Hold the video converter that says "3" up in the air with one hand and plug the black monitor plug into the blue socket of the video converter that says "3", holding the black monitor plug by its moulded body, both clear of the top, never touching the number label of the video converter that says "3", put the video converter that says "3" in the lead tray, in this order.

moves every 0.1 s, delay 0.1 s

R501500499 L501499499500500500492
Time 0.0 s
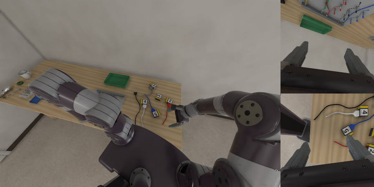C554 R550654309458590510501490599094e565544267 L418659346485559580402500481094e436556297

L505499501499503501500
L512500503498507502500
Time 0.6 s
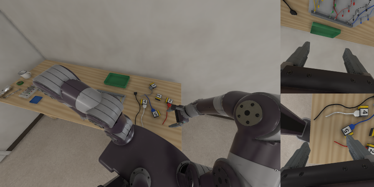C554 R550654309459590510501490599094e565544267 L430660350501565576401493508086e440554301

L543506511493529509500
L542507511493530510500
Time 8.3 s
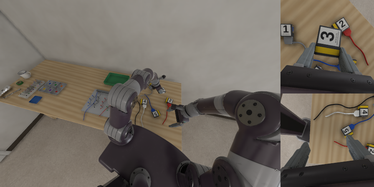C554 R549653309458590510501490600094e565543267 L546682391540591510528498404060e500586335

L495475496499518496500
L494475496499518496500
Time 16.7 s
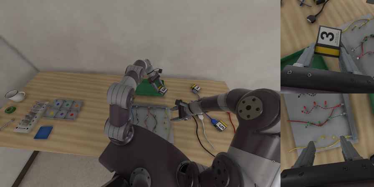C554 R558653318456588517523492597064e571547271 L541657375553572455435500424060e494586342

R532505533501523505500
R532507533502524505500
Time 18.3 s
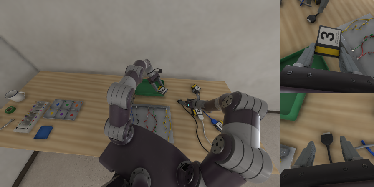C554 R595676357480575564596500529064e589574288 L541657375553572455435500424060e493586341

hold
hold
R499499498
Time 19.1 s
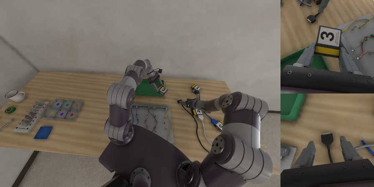C554 R595675356481575564596500529064e589574288 L541657375553572455435500424060e493586341

R495508510500501500500
R495513512
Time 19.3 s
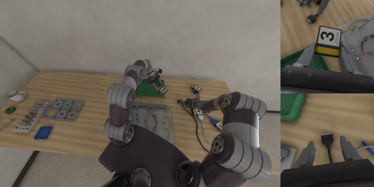C554 R594677359481575564596500529064e588575289 L541657375553572455435500424060e493586342

R496516511500501500500
R496517507
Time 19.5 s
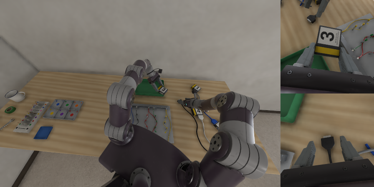C554 R593681361481575564596501528064e588579292 L541657375553572455435500424060e493586341

R498514504
R499510502
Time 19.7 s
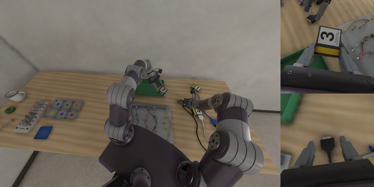C554 R593684362481575564596501528064e588582293 L541657375553572455435500424060e493586341

R499506501500500499460
R499503500500500499460
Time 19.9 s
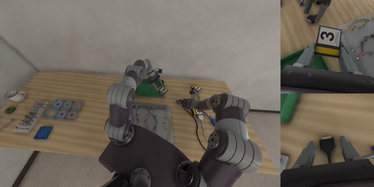C554 R593686363481575563596500528064e588583294 L541657375553572455435500424060e493586341

R499501500500501500460
R500500499500501500461
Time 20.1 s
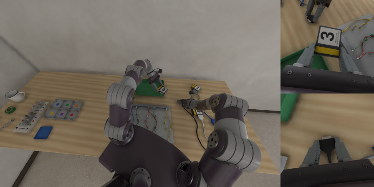C554 R593686363482575564596500528039e588584294 L541657375553572455435500424060e493586341

R500500499500500500500
hold
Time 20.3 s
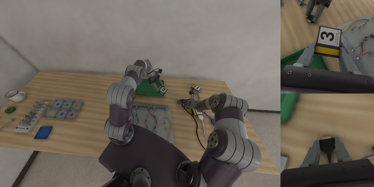C554 R593686363482575564596500527039e587584294 L541657375553572455435500424060e493586341

hold
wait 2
R500494498
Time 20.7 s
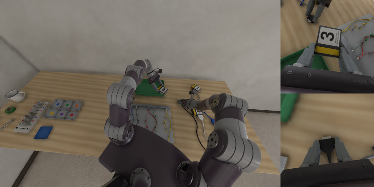C554 R593686363482575564596500528039e588584294 L541657375553572455435500424060e493586341

R500485498
R499472498501497500500
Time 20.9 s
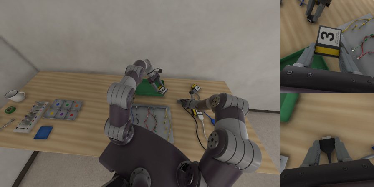C554 R593683363482575564596500527039e587582293 L541657375553571455435500424060e493586341

R497463497500494500500
R494459495499490500500
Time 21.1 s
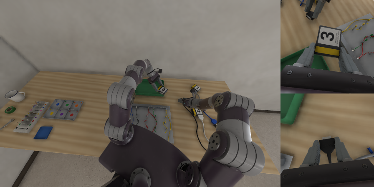C554 R592676362480575563595500531039e587576291 L541657375553571455435500424060e493586341

R492459494499487500500
R489461491499485500500
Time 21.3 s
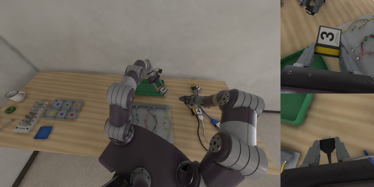C554 R591668361475575561592499539039e586569289 L541657375553571455435500424060e493586341

R484463488498485500500
R477469486498485500500
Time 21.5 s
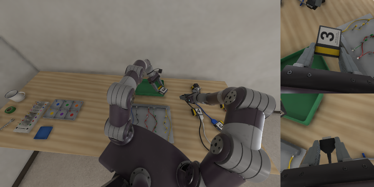C554 R588660359469576557587499549039e585564286 L541657375553571455435500424060e493586341

R470476486498484500500
R463487490498484500500
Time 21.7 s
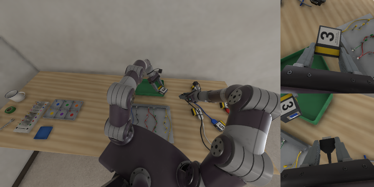C554 R582655356463577553582500558039e583560284 L541657375553572455435500424060e493586341

R460496495499485500500
R462502502499486500500
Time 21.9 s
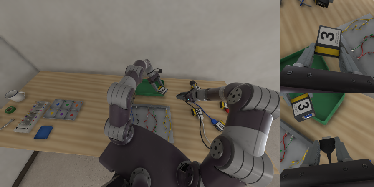C554 R574654356458577548575500566039e579559285 L541657375553572455435500424060e493586342

R467504508499487500500
R475503510499491500500
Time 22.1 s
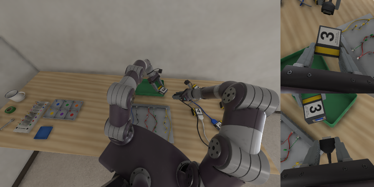C554 R566655357454578542568501573039e577560288 L541657375553572455435500424060e493586341

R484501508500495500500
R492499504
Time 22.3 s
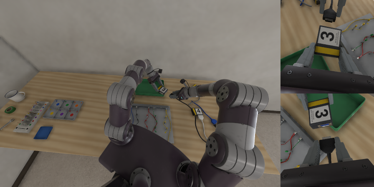C554 R563656359452578540565501576039e576562290 L541657375553572455435500424060e493586341

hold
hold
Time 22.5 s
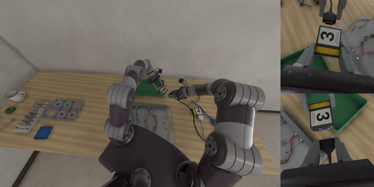C554 R562656360452578540565501576039e575562290 L541657375553571455435500424060e493586341

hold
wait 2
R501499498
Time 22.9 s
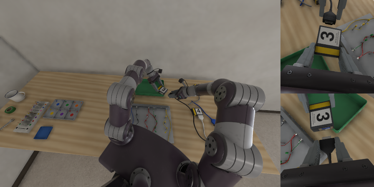C554 R562656360452578540565501576039e575562290 L541657375553571455435500424060e493586341

hold
hold
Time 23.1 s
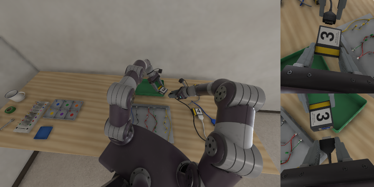C554 R562656360452578540565501576039e575562290 L541657375553571455435500424060e493586341

hold
R498497501499500498500
R495495503497500496500
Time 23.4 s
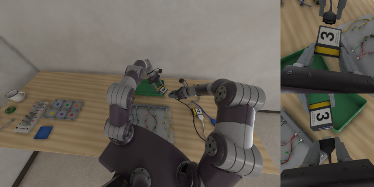C554 R562656360452578540565501576039e575561290 L541657375553572455435500424060e493586341

R494494505495500493500
R494495505494500492500
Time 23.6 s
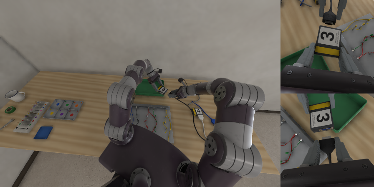C554 R561655361455581538565500576039e573561290 L541657375553572455435500424060e493586341

R495497505496501493500
R496498503
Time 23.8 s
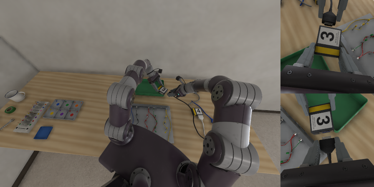C554 R560654362460585534565500576039e570560291 L541657375553572455435500424060e493586341

R498499501500500499500
hold
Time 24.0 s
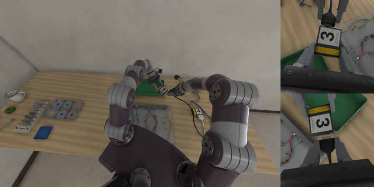C554 R559654363462586534566499575039e570560291 L541657375553571455435500424060e494586341

hold
hold
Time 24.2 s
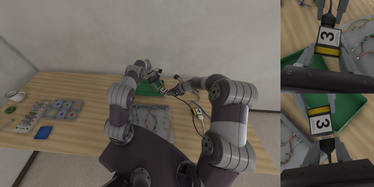C554 R559654363462586534566499575039e570560291 L541657375553571455435500424060e493586341

R499499498
R498498499500500501500
R497498500501500501500
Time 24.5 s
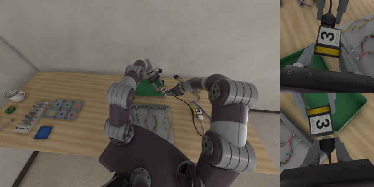C554 R559654363462586534566499575039e570560291 L541657375553571455435500424060e493586341

R498499500
R498499500
